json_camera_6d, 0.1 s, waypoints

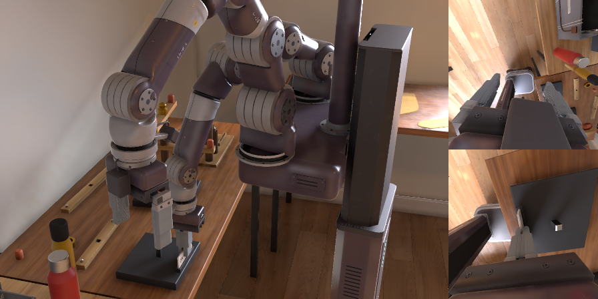R -99 250 1332, 1 90 43, -96 -12 26, 3. L -135 125 865, 1 90 43, -74 -29 61, 94. Base. Camera 856, -1 -90 -43
{"right": {"position": [-0.099, 0.250, 1.332], "rotation": [-0.289, 0.417, -0.862, -0.957, -0.119, 0.264], "gripper": 0.003}, "left": {"position": [-0.135, 0.125, 0.865], "rotation": [-0.672, 0.324, -0.666, -0.740, -0.287, 0.608], "gripper": 0.094}, "base": [0.000, 0.000, 0.000]}

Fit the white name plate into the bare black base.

{"right": {"position": [-0.100, 0.251, 1.332], "rotation": [-0.290, 0.418, -0.861, -0.957, -0.120, 0.264], "gripper": 0.014}, "left": {"position": [-0.135, 0.125, 0.865], "rotation": [-0.672, 0.324, -0.666, -0.740, -0.287, 0.608], "gripper": 0.094}, "base": [0.000, 0.000, 0.000]}
